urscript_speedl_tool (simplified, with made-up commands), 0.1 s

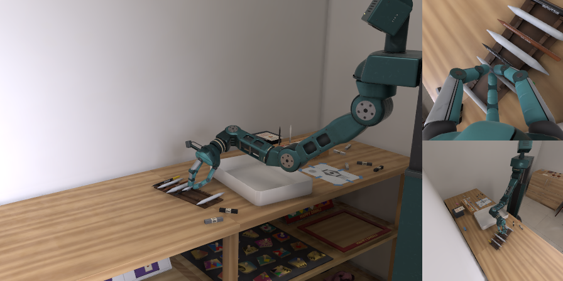R -66 695 1684, -50 83 -24, 50 50 71, 8, tips 0 -16 152, 10 6 154, -8 5 153. Base. Camera 747, 0 30 95, 100 0 0

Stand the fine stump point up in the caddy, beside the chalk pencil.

speedl(in_tool([0.088, 0.186, -0.183, -0.42, 0.29, -0.18]), a=5)
rq_move(255)
set_thumb([0.000, 0.000, 0.000])
set_index([0.000, 0.000, 0.000])
set_middle([0.000, 0.000, 0.000])
set_base([0.000, 0.000, 0.00])
